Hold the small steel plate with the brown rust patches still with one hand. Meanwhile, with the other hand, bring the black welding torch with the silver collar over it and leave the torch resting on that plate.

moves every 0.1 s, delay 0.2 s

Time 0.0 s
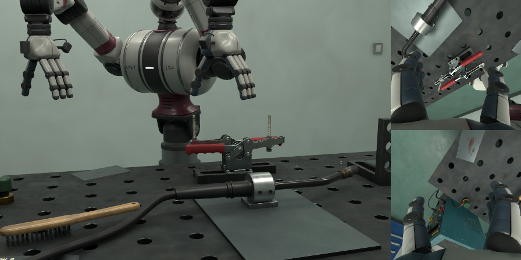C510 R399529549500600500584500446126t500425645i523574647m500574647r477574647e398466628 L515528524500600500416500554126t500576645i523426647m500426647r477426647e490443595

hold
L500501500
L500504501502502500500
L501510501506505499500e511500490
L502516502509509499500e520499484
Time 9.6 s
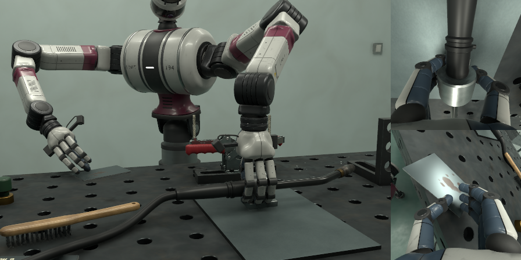C510 R419584566567556451480450416012t500485645i523514647m500515647r477515647e350508654 L532582490500600500477500597049t500537644i523490646m500470646r477471646e559486555

Rt500489502
hold
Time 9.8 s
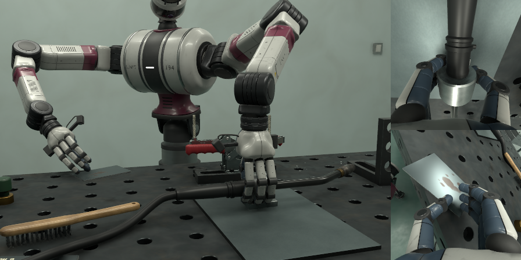C510 R419584565567556451480450416012t500485645i523514647m500515647r477515647e350508654 L532582490500600499477500597049t500537644i523490647m500471647r477471647e559486555

hold
Rt500489503
L499495501
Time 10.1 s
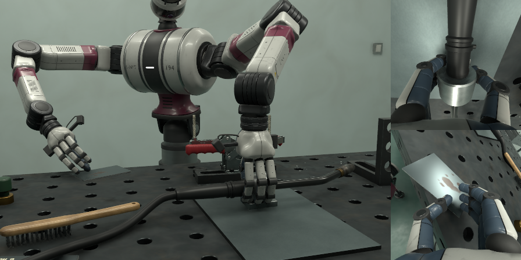C510 R419584565567556451480450416013t500484644i523514647m500515647r477515647e350508654 L532582490500600500477500597049t500537644i523491647m500471647r477471647e559486554

L497490502
L495481504
L492472506
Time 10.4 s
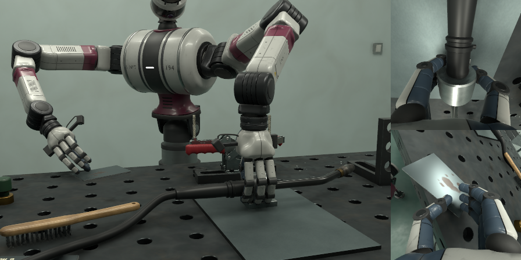C510 R419584565567556451480450416013t500484644i523514647m500515647r477515647e350508654 L531582490499600500477500597049t500537644i523491647m500471647r477471647e559486555

R500504501t500489504 L489459508
L486450510e504477512
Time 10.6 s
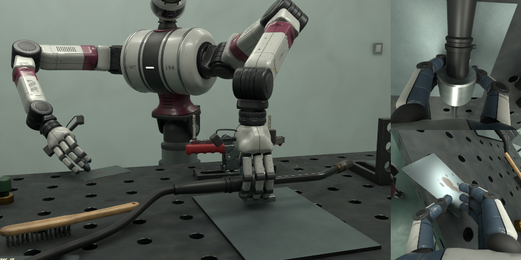C510 R419584565567556451480450416013t500484644i523515647m500515647r477515647e350508654 L530578491499600500477500597049t500537644i523490647m500471647r477471647e559484555

L484446513
L482448516501501500500i500522489m500523493
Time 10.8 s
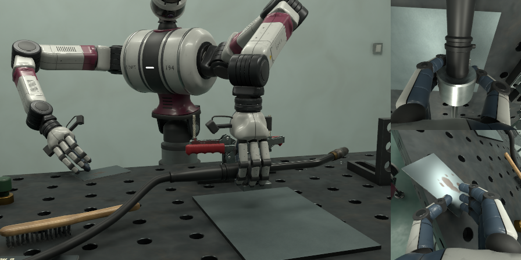C510 R418584565567556451480450416014t500483645i523514647m500515647r477515647e350508654 L528570492500600500476500597049t500537644i523490647m500470647r477471647e559480557

L478450518
Rt500490503 L473453520501501500500i500524488
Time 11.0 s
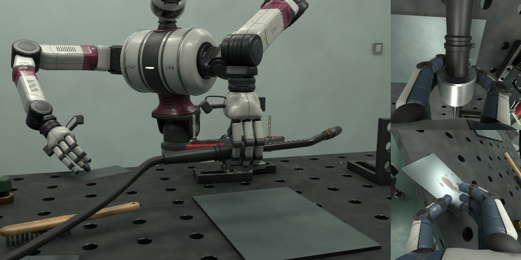C510 R418584565567556451480450416014t500483645i523514647m500515647r477515647e350508654 L524559495500600500476500597048t500536644i523490648m500471647r477473647e560475560

R501504502 L468459524501498501500e493478512
Rt500491503 L463466527501492501500e491479512
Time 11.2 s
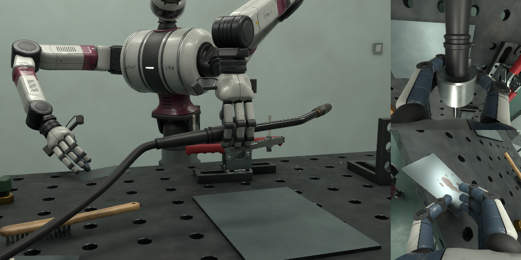C510 R418584565567556451480450416014t500483645i523514647m500515647r477515647e350508654 L520550499501600500476500597047t500536644i523489648m500471647r477473646e559469563

L459474529500487501500e485478511
L456481530500484501500e480478510
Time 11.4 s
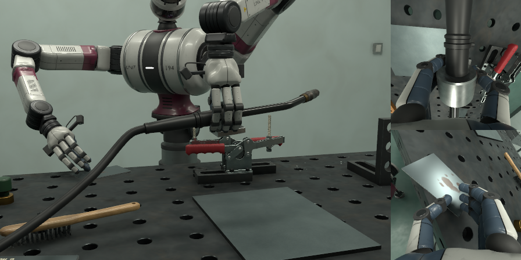C510 R418584565567556451480450416014t500483645i523514647m500515647r477515647e350508654 L515544502501600500474500596047t500536644i523489648m500471647r477473646e557464566

L455488531500483501500
L455493531500482501500
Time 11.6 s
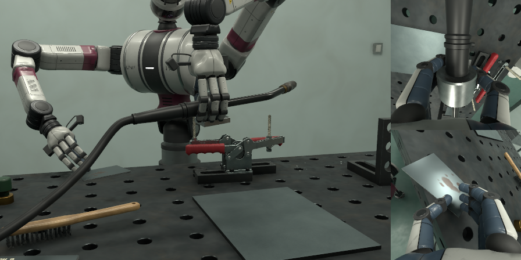C510 R418584565567556451480450416013t500483645i523514647m500515647r477515647e350508654 L504538510501600500462500592047t500536644i523489648m500471647r477473646e554459568

L455495532500482501500
Rt500491502 L454496532500482502500e471485508
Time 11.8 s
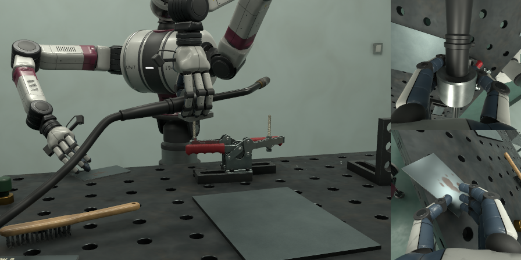C510 R418584565567556451480450416013t500483645i523514647m500515647r477515647e350508654 L497537514501600500453500588047t500536644i523489648m500471647r477473646e549455570

L454498532500482502500e470487509
Rt500492502 L455500531500482502500e467488510
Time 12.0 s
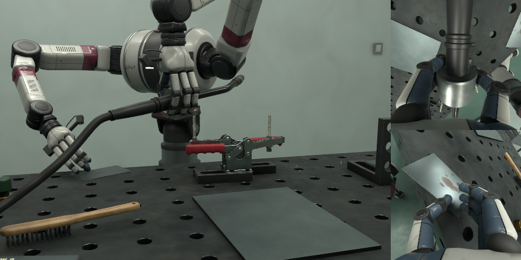C510 R418584565567556451480450416013t500483645i523514647m500515647r477515647e350508654 L488537521502600500441501581047t500536644i523490648m500471647r477473646e541451572

L457504532500483501500e465489511
R500504501 L458509533499485502500e466492510
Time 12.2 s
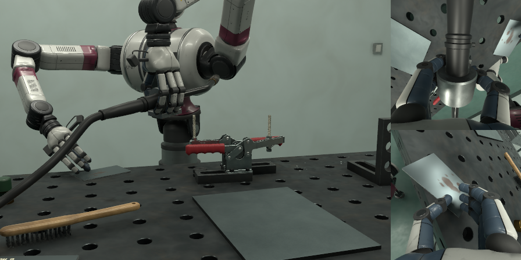C510 R419584565567556451480450416013t500484645i523514647m500515647r477515647e350508654 L477537529502600501429500571047t500536644i523490648m500471647r477473646e535448574

L460515533498489503500
L463520533498494503500
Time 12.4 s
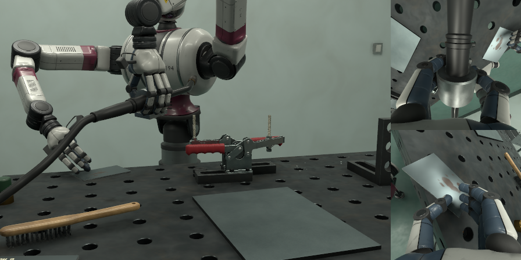C510 R419584565567556451480450416013t500484645i523514647m500515647r477515647e350508654 L468539536502600501421501562047t500536644i523490648m500471647r477473646e527446576

L466525532497497503500
L469529531496498504500e467501509
